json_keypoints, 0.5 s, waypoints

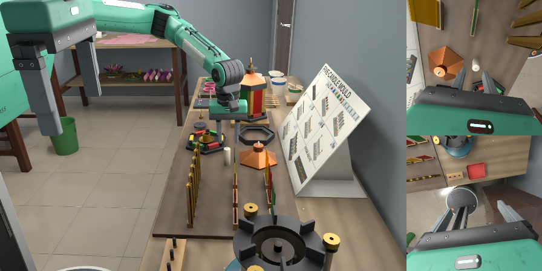R 404 -297 433, 0 0 -100, 0 -100 0, 110. L 590 237 106, 1 -1 -100, -100 0 -1, 40. Base. Camera 594 -660 575, -8 89 -45, 100 7 -3
{"right": {"points": [403.9, -297.2, 553.2, 403.7, -232.1, 433.3, 403.7, -362.1, 433.2]}, "left": {"points": [589.7, 237.8, 225.5, 560.7, 236.9, 105.3, 620.3, 236.8, 105.7]}, "base": [0.0, 0.0, 0.000]}

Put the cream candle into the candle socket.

{"right": {"points": [404.0, -297.1, 553.2, 403.7, -232.0, 433.2, 403.8, -362.0, 433.2]}, "left": {"points": [585.5, 237.1, 191.0, 556.5, 236.1, 70.8, 616.1, 236.0, 71.3]}, "base": [0.0, 0.1, 0.000]}
